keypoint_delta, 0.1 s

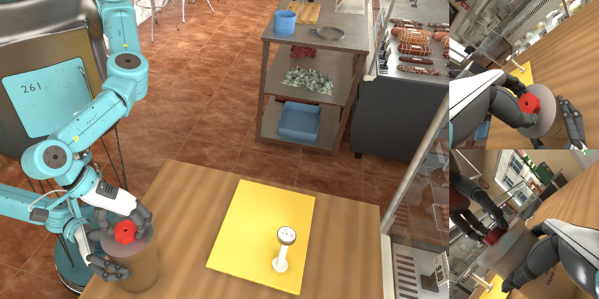R -215 684 423, 100 3 2, 2 0 -100, 96, tips 15 -11 123, 21 105 124, 4 102 126. L -209 610 422, 0 100 -1, -100 0 -3, 44, tips 15 -18 124, 24 -76 126, 6 -78 125. Base. Camera 799, 0 67 75, 100 -1 0

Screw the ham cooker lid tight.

R501500500500500488500500511t502534504i499482504m500483501 L500500500516500501484500499t502471493i498517496m500515496
